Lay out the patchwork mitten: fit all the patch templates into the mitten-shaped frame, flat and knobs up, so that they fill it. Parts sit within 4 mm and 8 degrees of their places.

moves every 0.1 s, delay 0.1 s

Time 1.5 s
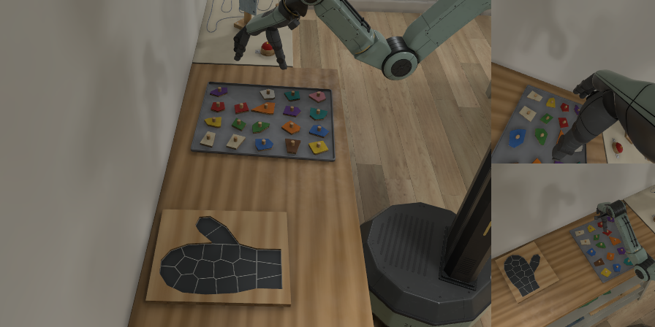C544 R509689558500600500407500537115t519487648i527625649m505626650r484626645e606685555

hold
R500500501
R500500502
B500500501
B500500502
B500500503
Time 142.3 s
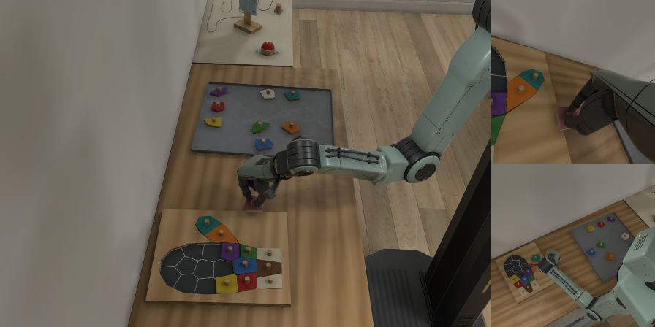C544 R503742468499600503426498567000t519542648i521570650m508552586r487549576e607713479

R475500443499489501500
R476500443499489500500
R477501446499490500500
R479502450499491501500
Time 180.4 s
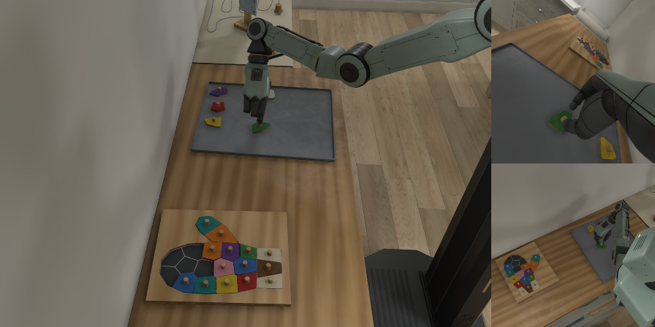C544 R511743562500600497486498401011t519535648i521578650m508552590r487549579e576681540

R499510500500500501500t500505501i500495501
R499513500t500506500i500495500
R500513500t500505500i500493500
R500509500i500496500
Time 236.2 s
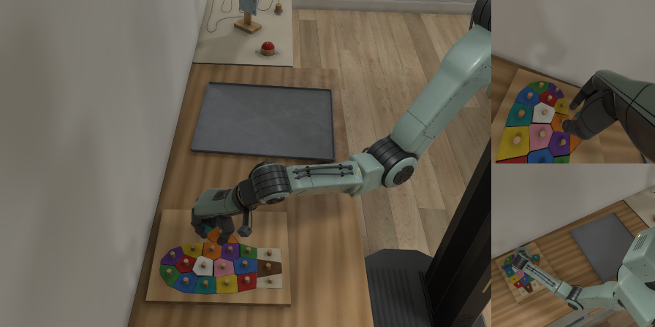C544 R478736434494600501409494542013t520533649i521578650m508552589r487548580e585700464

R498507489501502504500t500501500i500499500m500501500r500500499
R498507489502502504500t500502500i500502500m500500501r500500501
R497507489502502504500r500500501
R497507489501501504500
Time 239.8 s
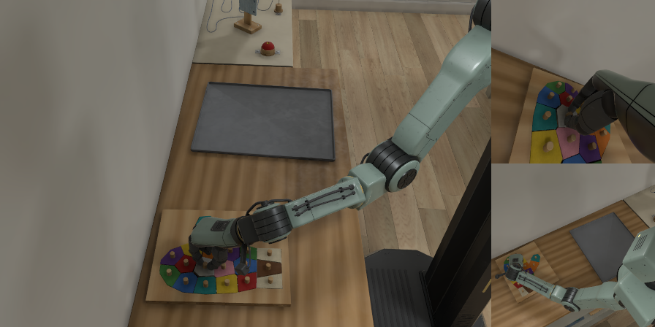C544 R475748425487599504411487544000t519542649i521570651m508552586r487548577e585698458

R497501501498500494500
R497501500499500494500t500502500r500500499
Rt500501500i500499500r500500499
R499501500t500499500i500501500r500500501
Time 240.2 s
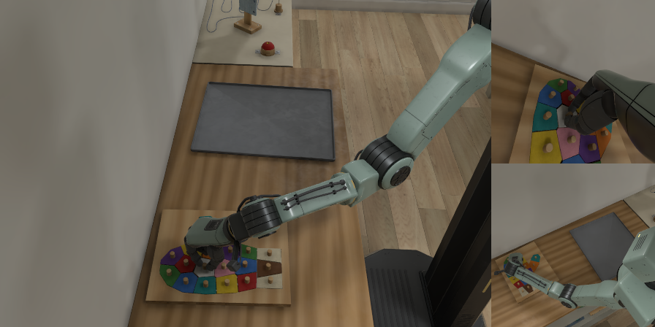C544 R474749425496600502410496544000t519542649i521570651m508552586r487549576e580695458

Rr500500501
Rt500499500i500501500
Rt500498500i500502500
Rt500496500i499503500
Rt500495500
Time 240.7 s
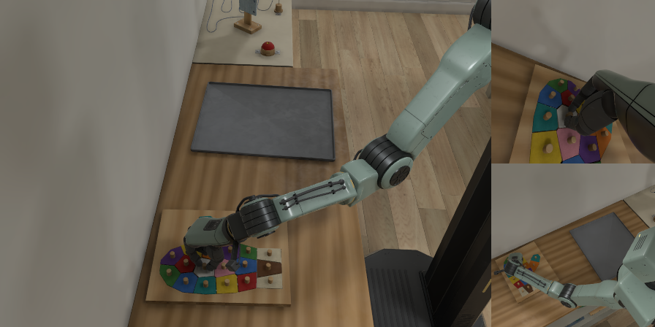C544 R474749425496600502410496544002t519541648i521572651m508552586r487548577e580694457

hold
R500499500t501496500i500501500
R500495500t501493500i500505499m500500501r500500501
R500489501t501495500m500500502r500500502
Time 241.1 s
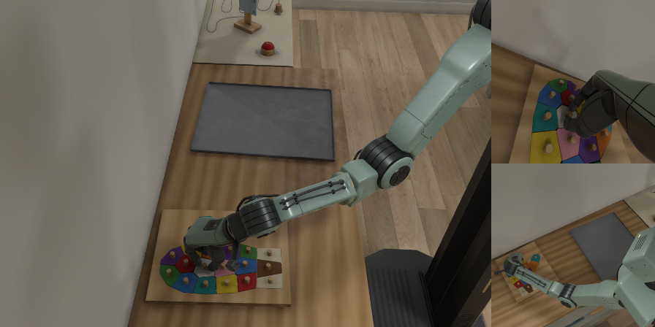C544 R474749425496600502410496544007t519536648i521574651m508552586r487548577e580694457

R501480503499500499500t500499500m500500503r500500502
R503472507499500498500t500500501i499503500r500500502
R508467516499499496500t500497500i499505500m500500502
R513466526498499494500t500493500i499508500
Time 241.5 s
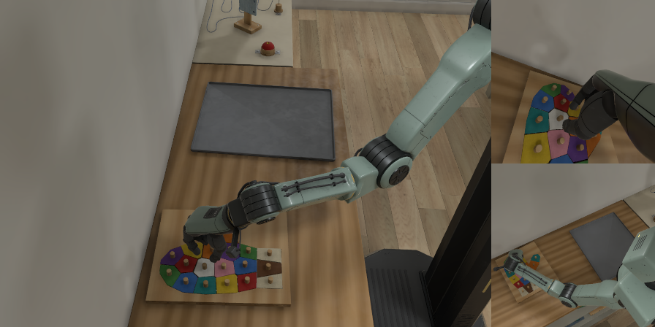C544 R475739427498600501410498544013t520533649i521579650m508552589r487548579e580695458

R517468535497500492500t500490500i499510500
R519471541497500490500t500489500i499511500
R519478541498500489500t500488500i499511500
R518486537498500490500t500488500i500511500
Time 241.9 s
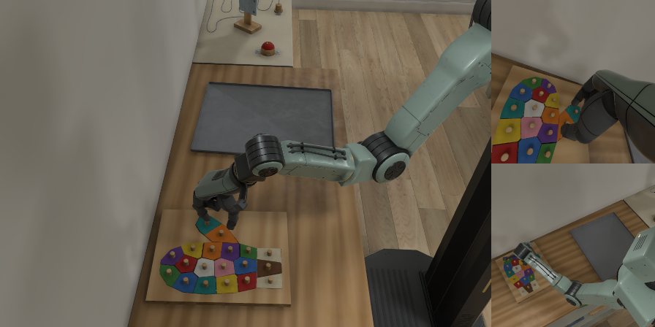C544 R483725442509599496410510543031t520522649i520591650m508552589r487548580e581698465

R514494529498500492500t500488500i500511500
R509498520499500494500t500489500i500511500
R505500512500500496500t500489500i500511500
R502501505t500489500i500511500
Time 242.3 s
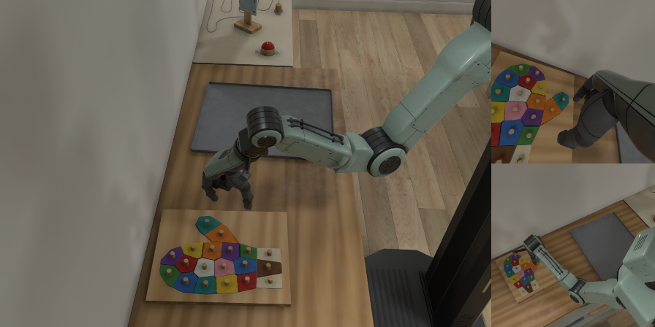C544 R490722453519598493412520543052t519507649i519605650m508552589r487548580e580699472

R501501502t500489500i500511500
Rt500489500i500510500
Rt500489499i500510499
Rt500492499i500507499
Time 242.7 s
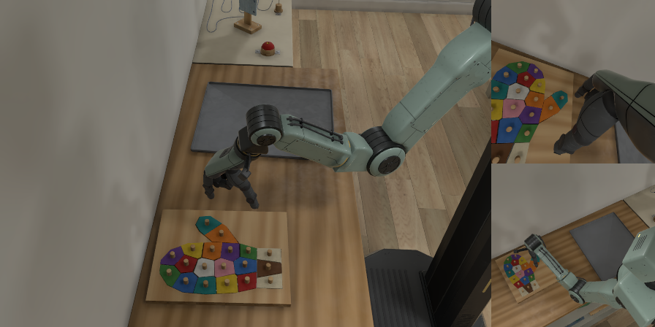C544 R490723454520598493412521543074t519493649i519620650m508552589r487548580e580699472

hold
hold
hold
hold
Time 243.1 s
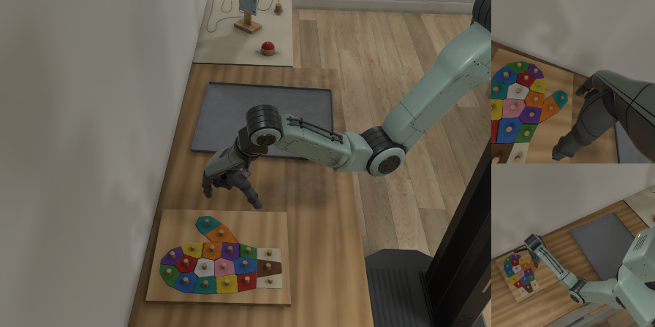C544 R490723454520598493412521543082t519487647i519625648m508552589r487548580e580699472

hold
hold
hold
hold
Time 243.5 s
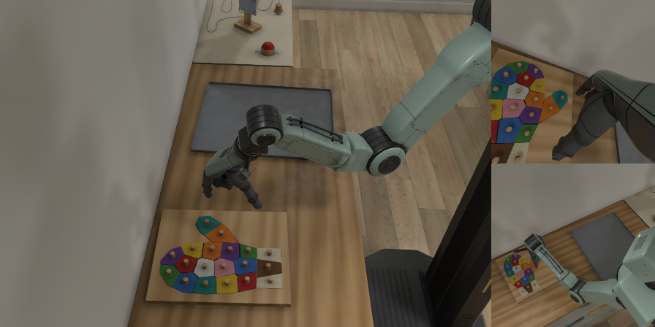C544 R490723454520598493412521543083t519487647i519625648m508552589r487548580e580699472

hold
hold
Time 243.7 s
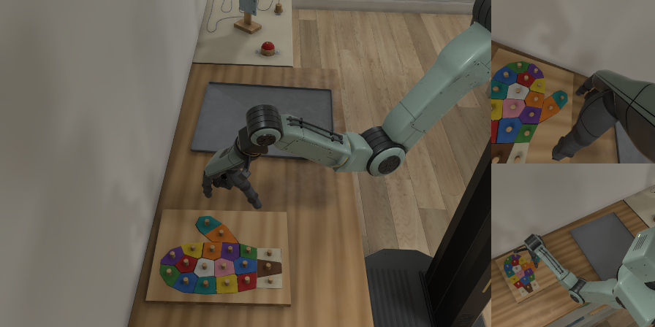C544 R490723454520598493412521543083t519487647i519625648m508552589r487548580e580699472

hold
hold
hold
hold
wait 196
done
